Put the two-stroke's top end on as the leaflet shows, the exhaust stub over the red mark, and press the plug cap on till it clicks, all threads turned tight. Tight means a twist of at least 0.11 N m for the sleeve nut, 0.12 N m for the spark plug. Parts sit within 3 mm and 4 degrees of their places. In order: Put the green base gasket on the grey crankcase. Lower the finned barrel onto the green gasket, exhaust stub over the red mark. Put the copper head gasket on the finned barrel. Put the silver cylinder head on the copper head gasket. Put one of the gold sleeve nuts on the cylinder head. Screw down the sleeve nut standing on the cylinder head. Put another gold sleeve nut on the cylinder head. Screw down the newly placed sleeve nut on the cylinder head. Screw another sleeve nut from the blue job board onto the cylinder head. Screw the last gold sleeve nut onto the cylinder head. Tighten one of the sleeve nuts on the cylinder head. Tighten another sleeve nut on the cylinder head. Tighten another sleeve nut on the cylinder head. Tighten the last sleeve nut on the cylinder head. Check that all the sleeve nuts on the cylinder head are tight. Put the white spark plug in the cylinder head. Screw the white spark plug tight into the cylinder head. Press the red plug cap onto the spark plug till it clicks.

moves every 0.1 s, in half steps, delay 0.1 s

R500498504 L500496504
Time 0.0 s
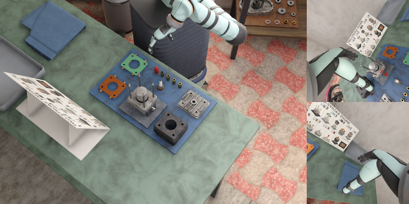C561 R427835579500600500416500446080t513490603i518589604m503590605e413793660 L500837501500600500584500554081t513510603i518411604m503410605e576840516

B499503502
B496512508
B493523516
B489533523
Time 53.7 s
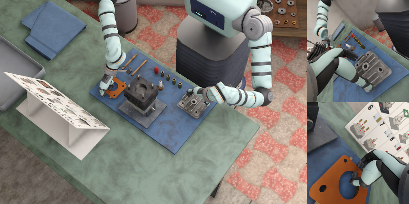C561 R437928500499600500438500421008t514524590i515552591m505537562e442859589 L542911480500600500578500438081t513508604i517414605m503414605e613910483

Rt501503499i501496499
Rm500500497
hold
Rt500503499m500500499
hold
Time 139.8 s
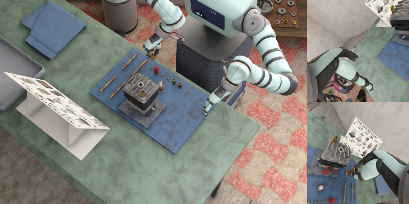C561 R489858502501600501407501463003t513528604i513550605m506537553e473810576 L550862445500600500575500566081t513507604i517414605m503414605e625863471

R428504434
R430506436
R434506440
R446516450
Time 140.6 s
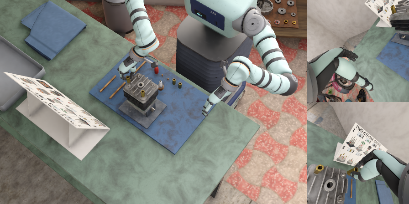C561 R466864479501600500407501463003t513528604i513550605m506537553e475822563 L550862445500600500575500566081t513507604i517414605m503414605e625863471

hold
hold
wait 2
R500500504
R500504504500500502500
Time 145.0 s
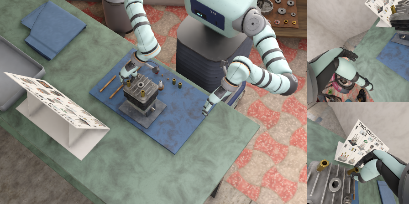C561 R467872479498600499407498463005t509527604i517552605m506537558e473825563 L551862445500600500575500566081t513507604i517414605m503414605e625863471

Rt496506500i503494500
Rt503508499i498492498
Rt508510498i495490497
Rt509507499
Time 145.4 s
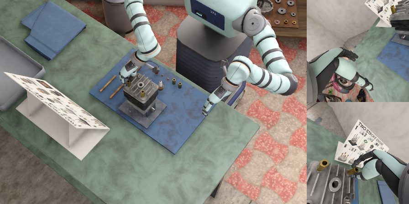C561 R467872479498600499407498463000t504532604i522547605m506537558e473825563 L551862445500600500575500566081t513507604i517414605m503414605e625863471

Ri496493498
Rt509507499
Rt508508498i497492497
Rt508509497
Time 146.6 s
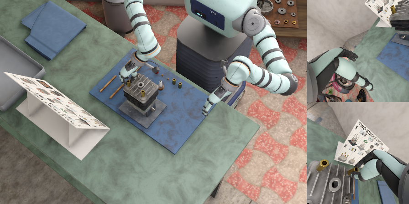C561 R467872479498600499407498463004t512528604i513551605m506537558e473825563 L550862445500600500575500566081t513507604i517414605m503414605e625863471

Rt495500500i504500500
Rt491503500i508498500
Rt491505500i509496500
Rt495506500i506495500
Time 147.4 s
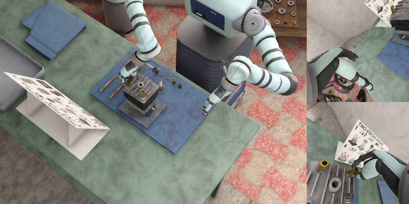C561 R467872479498600499407498463000t504532604i521547605m506537558e473825563 L551862445500600500575500566081t513507604i517414605m503414605e625863471

Ri496493497
Rt509508498
hold
Rt508509496i497491496
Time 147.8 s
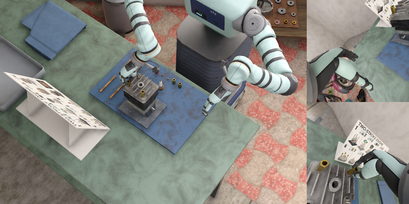C561 R467871479498600499407498463000t507530605i519549606m506537558e473825563 L551862445500600500575500566081t513507604i517414605m503414605e625863471

Rt508510496i497490496
hold
hold
Rt505512496
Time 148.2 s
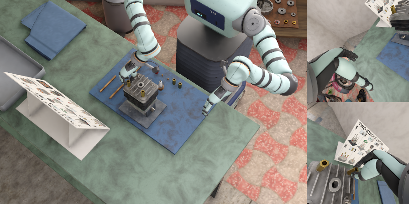C561 R466872479498600499407498463002t511529605i514550605m506537558e473825563 L550862445500600500575500566081t513507604i517414605m503414605e625863471

Rt502501499i500500499
Rt501498499i499503499
Rt500498499
Rt497499500i502501500
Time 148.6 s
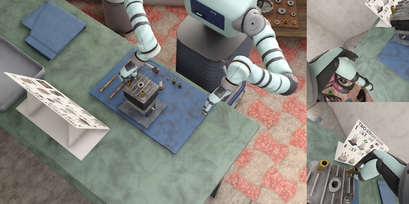C561 R467872479498600499407498463005t513527604i513552605m506537558e473825563 L550862445500600500575500566081t513507604i517414605m503414605e625863471

R500498504t493501500i507499500
Rt490504500i509496500
Rt493505500i507495500
Rt498507499i502494499
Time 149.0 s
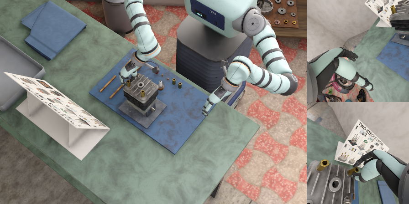C561 R467872479498600499407498463005t507527604i519552605m506537558e473825563 L551862445500600500575500566081t513507604i517414605m503414605e625863471

Rt505509499i498492498
Rt508510498i495490497
Rt509507499i495492498
hold
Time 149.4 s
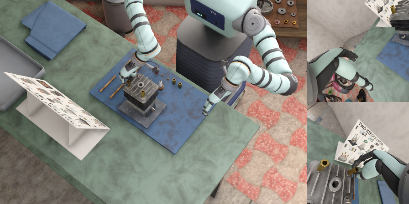C561 R467872479498600499407498463000t505532604i520548605m506537558e473825563 L551862445500600500575500566081t513507604i517414605m503414605e625863471

Rt508507498
Rt508508497i498491496
Rt508509497i498491496
Ri498490496
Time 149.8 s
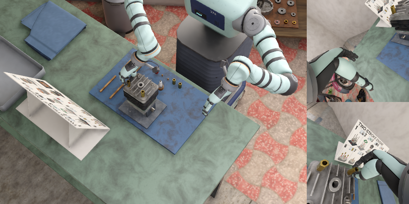C561 R467872479498600499407498463001t508530605i518549606m506537558e473825563 L550862445500600500575500566081t513507604i517414605m503414605e625863471

Rt507511496i498490496
hold
hold
Rt502501499i499498499
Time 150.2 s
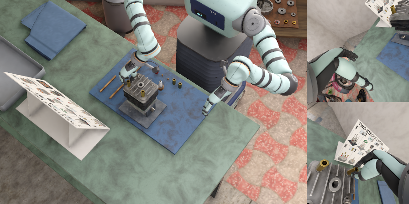C561 R467872479498600499407498463002t511529604i514550605m506537558e473825563 L550862445500600500575500566081t513507604i517414605m503414605e625863471

Rt502498499i499501499
Rt502497499i499502499
Rt499498499i501502499
Rt494500500i505500500
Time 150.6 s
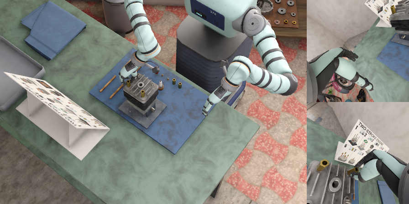C561 R467872479498600499407498463006t513526604i513552605m506537558e473825563 L550862445500600500575500566081t513507604i517414605m503414605e625863471

Rt491503500i509497500
Rt491505500i509495500
Rt496506500i504494499
Rt502508500i499492499
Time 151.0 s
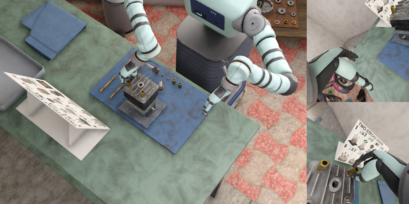C561 R467872479498600499407498463003t505528604i522551605m506537558e473825563 L551862445500600500575500566081t513507604i517414605m503414605e625863471

Rt507510499i495491498
Rt508510498i495490497
Rt509507499i496493498
Ri497492497
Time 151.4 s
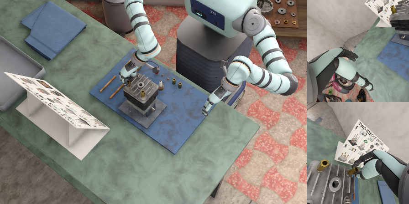C561 R467872479498600499407498463000t505532604i520548605m506537558e473825563 L551862445500600500575500566081t513507604i517414605m503414605e625863471

Rt509508498
Ri497491496
Rt508509497
Rt508510496i497490496
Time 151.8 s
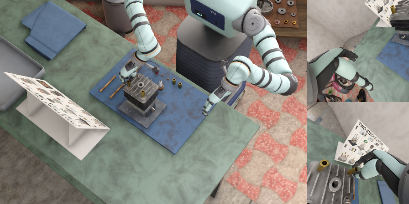C561 R467872479498600499407498463001t508530605i518549606m506537558e473825563 L550862445500600500575500566081t513507604i517414605m503414605e625863471

Rt507511496
hold
Rt505512496
Rt502500499i499500499
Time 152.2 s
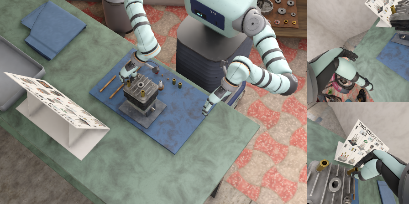C561 R466872479498600499407498463002t512529605i514550606m506537558e473825563 L550862445500600500575500566081t513507604i517414605m503414605e625863471

Rt502497499i499503499
Rt500497499
Rt496499499i503501499
Rt492502500i508498500
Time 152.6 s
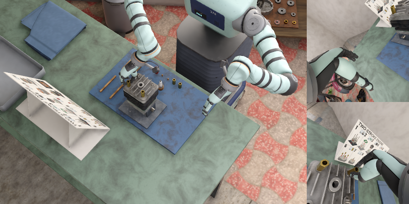C561 R467872479498600499407498463006t513526604i513553605m506537558e473825563 L550862445500600500575500566081t513507604i517414605m503414605e625863471

Rt490504500i509496500
Rt493506500i506495500
Rt499507500i501493499
Rt506509499i497491498
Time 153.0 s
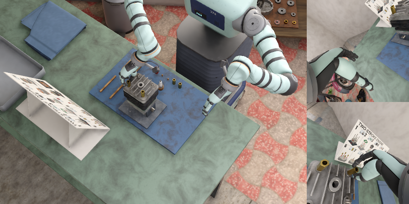C561 R467872479498600499407498463001t503530604i523549605m506537558e473825563 L551862445500600500575500566081t513507604i517414605m503414605e625863471

Rt508510498i495490497
Rt510507499i496492498
hold
Rt509507498i497492497
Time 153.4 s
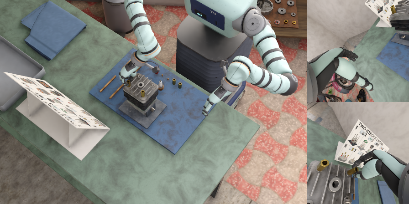C561 R467872479498600499407498463000t506531604i520548606m506537558e473825563 L551862445500600500575500566081t513507604i517414605m503414605e625863471

hold
Rt508509497i496491496
hold
Rt507511496
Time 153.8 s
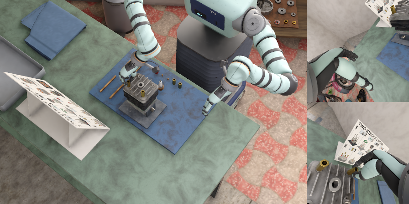C561 R467872479498600499407498463001t509529605i517550606m506537558e473825563 L550862445500600500575500566081t513507604i517414605m503414605e625863471

Ri499489496
Rt506511496
Rt503501499i499499499
Rt502498499i500502499
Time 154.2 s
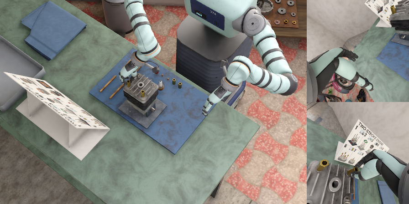C561 R467872479498600499407498463002t512529605i513550606m506537558e473825563 L550862445500600500575500566081t513507604i517414605m503414605e625863471

Rt501497499i500503499
Rt498499499i502501499
Rt493501500i506499500
Rt491503500i509497500
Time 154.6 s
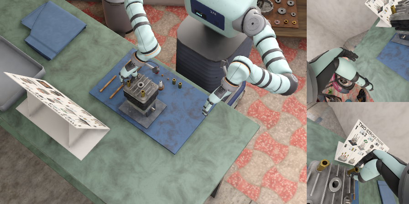C561 R467872479498600499407498463006t512526604i514553604m506537558e473825563 L551862445500600500575500566081t513507604i517414605m503414605e625863471

Rt491505500i508495500
Rt497506500i503494499
Rt503508499i498492498
Rt508510499i495490498
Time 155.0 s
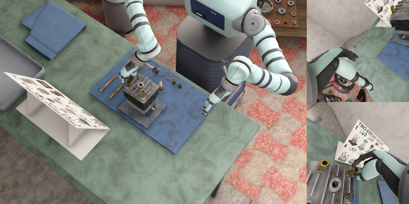C561 R467872479498600499407498463000t503531604i523548604m506537558e473825563 L551862445500600500575500566081t513507604i517414605m503414605e625863471

Rt509507499i495492498
Rt509507499
Ri497492497
Rt508508498
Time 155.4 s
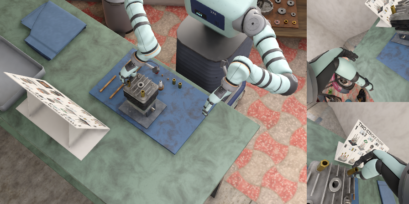C561 R467872479498600499407498463000t506531605i519548606m506537558e473825563 L551862445500600500575500566081t513507604i517414605m503414605e625863471

Rt508509497i498491496
Rt508510496i497491496
Ri497490496
Rt507511496
